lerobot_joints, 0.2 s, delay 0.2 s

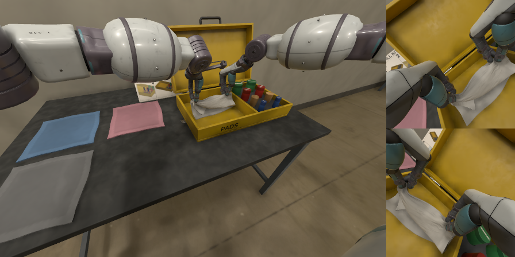R joints -19 115 49 95 94 -45 15, 815 -451 98, -3 -1 -100, 98 21 -3, 0, tips 21 47 154, 31 66 156, 5 65 155. L joints 138 2 -101 82 67 -69 77, 810 -267 104, 0 -1 -100, -98 18 -1, 0, tips 22 -47 154, 31 -66 156, 6 -66 151. Torso joints 280. Base. Head -22 42. Camera 255 -31 436, 69 -28 -67, -37 -93 0
{"right_j1.pos": -19.5, "right_j2.pos": 114.8, "right_j3.pos": 48.6, "right_j4.pos": 94.7, "right_j5.pos": 94.1, "right_j6.pos": -45.1, "right_j7.pos": 15.2, "right_grip.pos": 0, "right_thumb_x.pos": 20.7, "right_thumb_y.pos": 46.7, "right_thumb_z.pos": 153.9, "right_index_x.pos": 30.5, "right_index_y.pos": 66.1, "right_index_z.pos": 155.5, "right_middle_x.pos": 4.9, "right_middle_y.pos": 64.6, "right_middle_z.pos": 154.5, "left_j1.pos": 138.3, "left_j2.pos": 2.5, "left_j3.pos": -101.0, "left_j4.pos": 82.0, "left_j5.pos": 67.2, "left_j6.pos": -69.0, "left_j7.pos": 76.5, "left_grip.pos": 0, "left_thumb_x.pos": 22.5, "left_thumb_y.pos": -46.6, "left_thumb_z.pos": 153.6, "left_index_x.pos": 31.3, "left_index_y.pos": -65.8, "left_index_z.pos": 155.9, "left_middle_x.pos": 6.4, "left_middle_y.pos": -65.6, "left_middle_z.pos": 151.1, "t1.pos": 280.3, "forward.pos": 0.0, "left.pos": 0.0, "turn_left.pos": 0.0, "pan.pos": -22.0, "tilt.pos": 42.1}

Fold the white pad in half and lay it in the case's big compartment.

{"right_j1.pos": -14.5, "right_j2.pos": 111.1, "right_j3.pos": 49.0, "right_j4.pos": 98.8, "right_j5.pos": 93.8, "right_j6.pos": -49.1, "right_j7.pos": 14.7, "right_grip.pos": 0, "right_thumb_x.pos": 26.4, "right_thumb_y.pos": 84.9, "right_thumb_z.pos": 136.3, "right_index_x.pos": 28.2, "right_index_y.pos": 40.9, "right_index_z.pos": 143.5, "right_middle_x.pos": 6.5, "right_middle_y.pos": 52.9, "right_middle_z.pos": 148.2, "left_j1.pos": 141.8, "left_j2.pos": 3.3, "left_j3.pos": -100.1, "left_j4.pos": 86.3, "left_j5.pos": 69.5, "left_j6.pos": -71.4, "left_j7.pos": 78.7, "left_grip.pos": 0, "left_thumb_x.pos": 25.9, "left_thumb_y.pos": -82.9, "left_thumb_z.pos": 137.4, "left_index_x.pos": 28.0, "left_index_y.pos": -37.7, "left_index_z.pos": 142.6, "left_middle_x.pos": 6.8, "left_middle_y.pos": -62.7, "left_middle_z.pos": 149.7, "t1.pos": 276.4, "forward.pos": 0.2, "left.pos": -0.1, "turn_left.pos": 0.0, "pan.pos": -21.9, "tilt.pos": 42.1}
